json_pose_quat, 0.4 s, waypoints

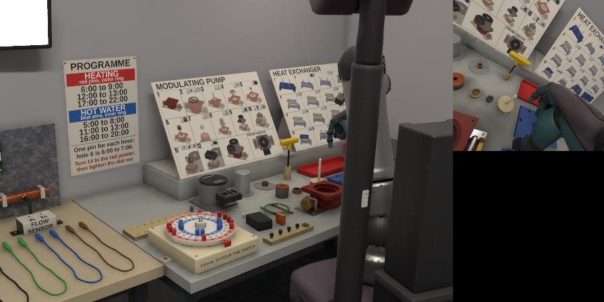R 521 -190 139, 0 0 -100, 99 12 0, 52, tips 15 1 124, 15 92 126, 6 43 75, -10 40 66, -21 39 60. Base. Camera -823 703 585, 89 -35 -28, -36 -93 1
{"arm": {"position": [0.521, -0.190, 0.139], "rotation": [0.003, -0.663, -0.749, 0.000], "gripper": 0.052, "thumb": [0.015, 0.001, 0.124], "index": [0.015, 0.092, 0.126], "middle": [0.006, 0.043, 0.075], "ring": [-0.010, 0.040, 0.066], "little": [-0.021, 0.039, 0.060]}, "base": [0.000, 0.000, 0.000]}

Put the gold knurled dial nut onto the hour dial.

{"arm": {"position": [0.555, -0.347, 0.139], "rotation": [0.002, -0.788, -0.616, 0.001], "index": [0.015, 0.093, 0.126], "little": [-0.022, 0.039, 0.059]}}
